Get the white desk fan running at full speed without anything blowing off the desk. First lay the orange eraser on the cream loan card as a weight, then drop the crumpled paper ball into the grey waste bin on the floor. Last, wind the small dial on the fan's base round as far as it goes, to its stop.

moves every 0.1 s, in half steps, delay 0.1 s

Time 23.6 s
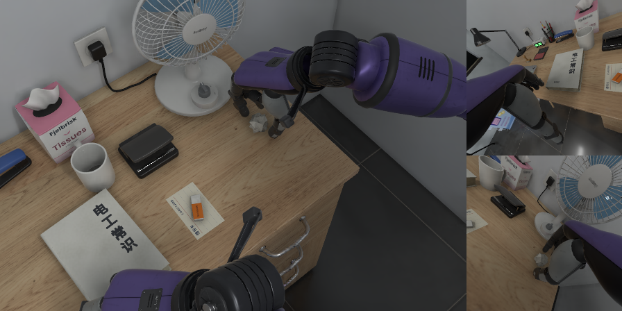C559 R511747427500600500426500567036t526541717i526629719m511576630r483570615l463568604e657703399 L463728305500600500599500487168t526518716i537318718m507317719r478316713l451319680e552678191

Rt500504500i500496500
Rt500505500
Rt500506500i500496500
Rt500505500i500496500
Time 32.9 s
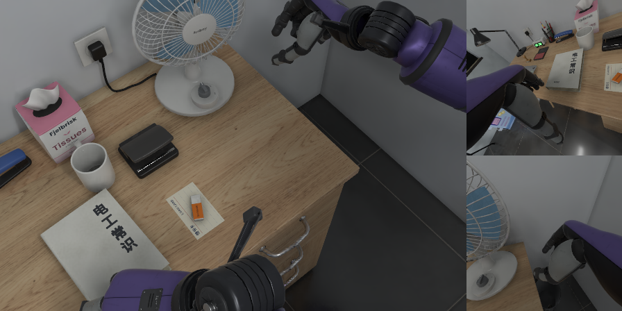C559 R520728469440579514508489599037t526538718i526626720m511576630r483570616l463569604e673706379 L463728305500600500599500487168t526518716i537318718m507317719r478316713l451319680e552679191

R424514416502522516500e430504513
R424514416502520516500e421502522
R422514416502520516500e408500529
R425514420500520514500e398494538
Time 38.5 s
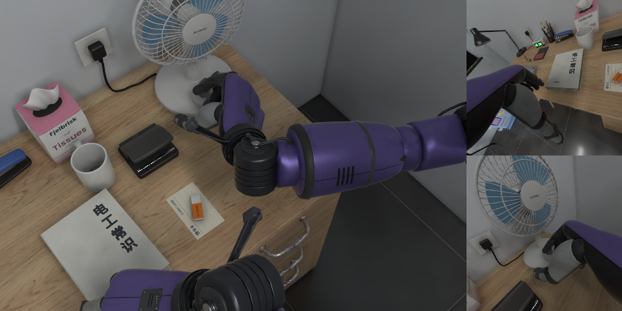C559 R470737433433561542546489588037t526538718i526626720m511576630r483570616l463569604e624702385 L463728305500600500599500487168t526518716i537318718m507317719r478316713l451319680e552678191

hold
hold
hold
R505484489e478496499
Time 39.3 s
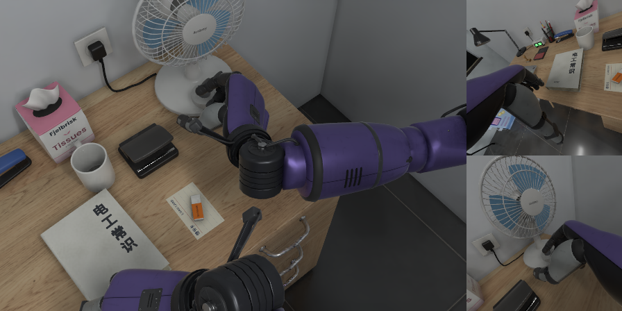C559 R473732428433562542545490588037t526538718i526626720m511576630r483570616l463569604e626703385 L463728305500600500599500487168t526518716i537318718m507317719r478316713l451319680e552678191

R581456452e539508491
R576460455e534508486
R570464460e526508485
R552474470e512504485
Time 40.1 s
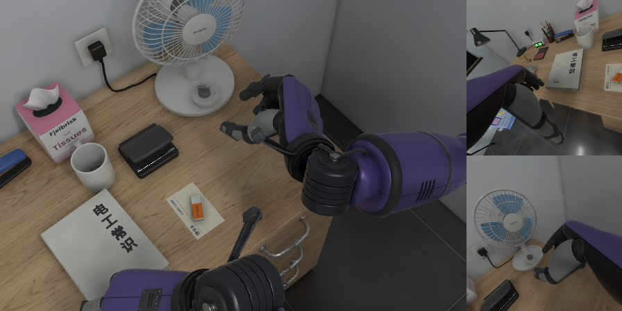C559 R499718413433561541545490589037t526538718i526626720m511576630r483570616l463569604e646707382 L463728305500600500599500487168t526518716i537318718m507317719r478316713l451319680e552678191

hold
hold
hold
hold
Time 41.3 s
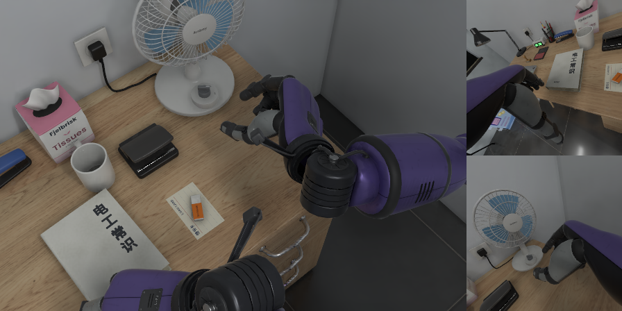C559 R499718413433561542546489588037t526538718i526626720m511576630r483570616l463569604e645707382 L463728305500600500599500487168t526518716i537318718m507317719r478316713l451319680e552678191

hold
hold
hold
hold
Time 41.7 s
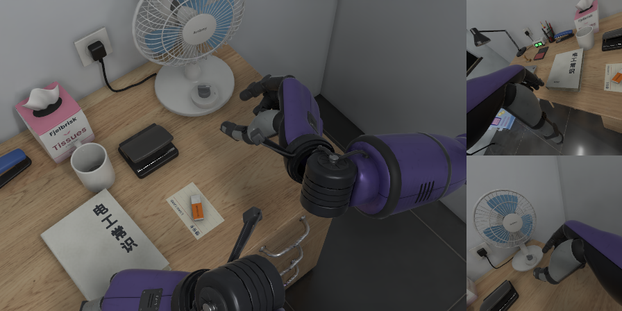C559 R499718413433561542546489588037t526538718i526626720m511576630r483570616l463569604e645707382 L463728305500600500599500487168t526518716i537318718m507317719r478316713l451319680e552678191

hold
hold
hold
hold
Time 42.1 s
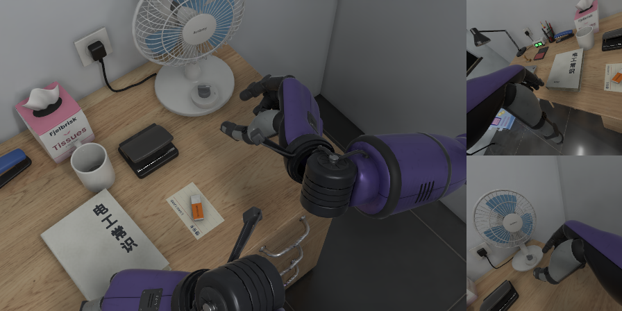C559 R499718413433561542546489588037t526538718i526626720m511576630r483570616l463569604e645707382 L463728305500600500599500487168t526518716i537318718m507317719r478316713l451319680e552678191

hold
hold
hold
hold
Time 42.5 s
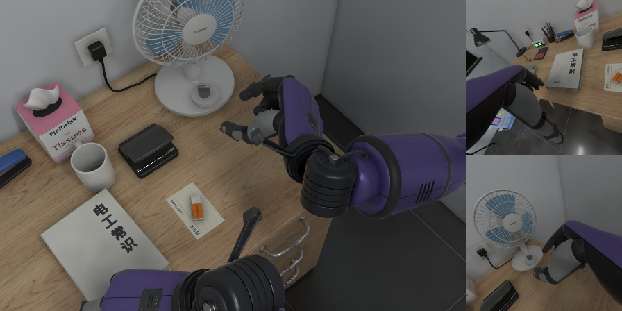C559 R499718413433561542546489588037t526538718i526626720m511576630r483570616l463569604e645707382 L463728305500600500599500487168t526518716i537318718m507317719r478316713l451319680e552678191

hold
hold
hold
hold
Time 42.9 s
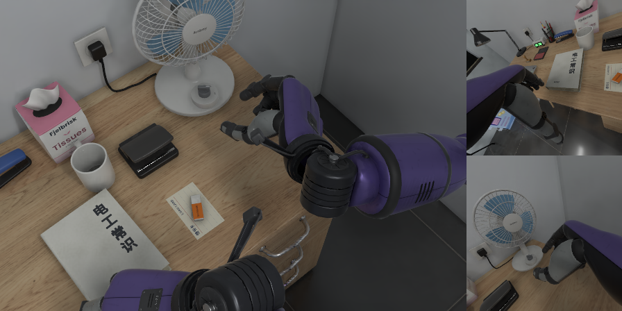C559 R499718413433561542546489588037t526538718i526626720m511576630r483570616l463569604e645707382 L463728305500600500599500487168t526518716i537318718m507317719r478316713l451319680e552678191

hold
hold
hold
hold
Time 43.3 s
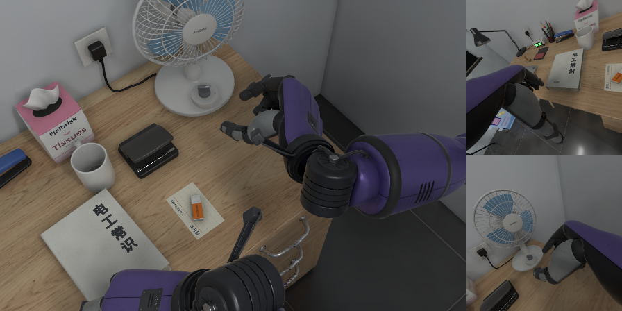C559 R499718413433561542546489588037t526538718i526626720m511576630r483570616l463569604e645707382 L463728305500600500599500487168t526518716i537318718m507317719r478316713l451319680e552678191

hold
hold
hold
hold
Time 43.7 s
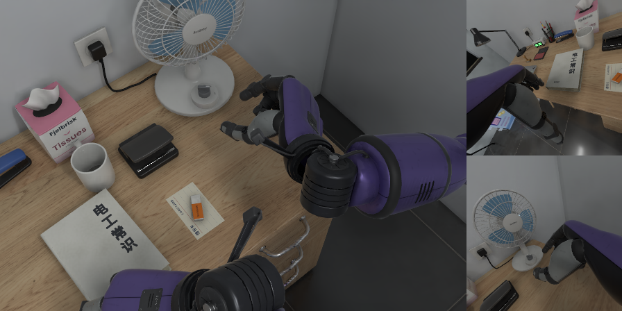C559 R499718413433561542546489588037t526538718i526626720m511576630r483570616l463569604e645707382 L463728305500600500599500487168t526518716i537318718m507317719r478316713l451319680e552678191

hold
hold
hold
hold
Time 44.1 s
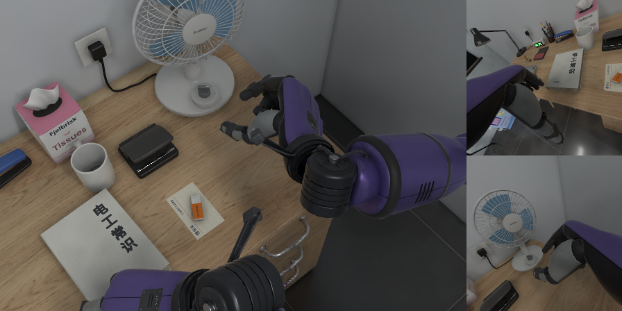C559 R499718413433561542546489588037t526538718i526626720m511576630r483570616l463569604e645707382 L463728305500600500599500487168t526518716i537318718m507317719r478316713l451319680e552678191

hold
hold
hold
hold
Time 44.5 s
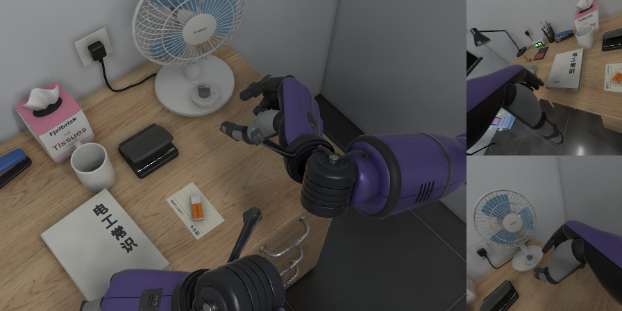C559 R499718413433561542546489588037t526538718i526626720m511576630r483570616l463569604e645707382 L463728305500600500599500487168t526518716i537318718m507317719r478316713l451319680e552678191

hold
hold
hold
hold
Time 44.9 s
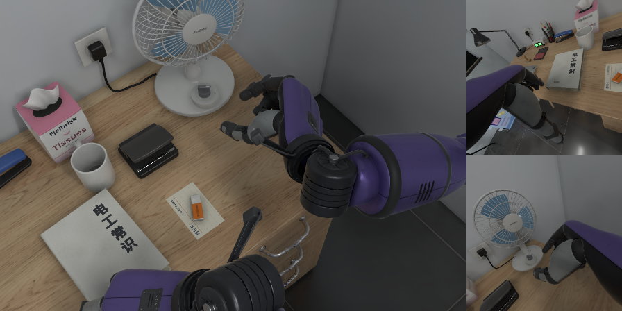C559 R499718413433561542546489588037t526538718i526626720m511576630r483570616l463569604e645707382 L463728305500600500599500487168t526518716i537318718m507317719r478316713l451319680e552678191

hold
hold
hold
hold
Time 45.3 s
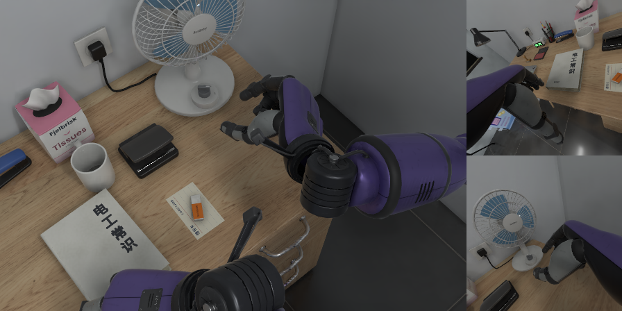C559 R499718413433561542546489588037t526538718i526626720m511576630r483570616l463569604e645707382 L463728305500600500599500487168t526518716i537318718m507317719r478316713l451319680e552678191

hold
hold
hold
hold
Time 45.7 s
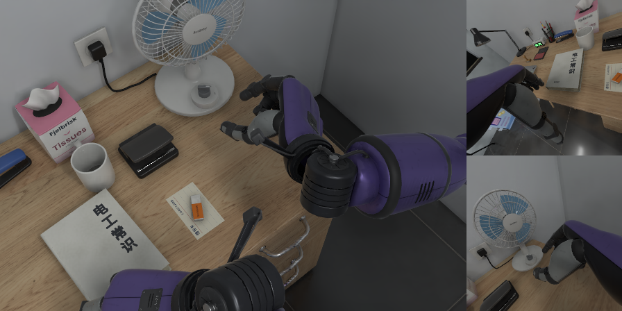C559 R499718413433561542546489588037t526538718i526626720m511576630r483570616l463569604e645707382 L463728305500600500599500487168t526518716i537318718m507317719r478316713l451319680e552678191

done
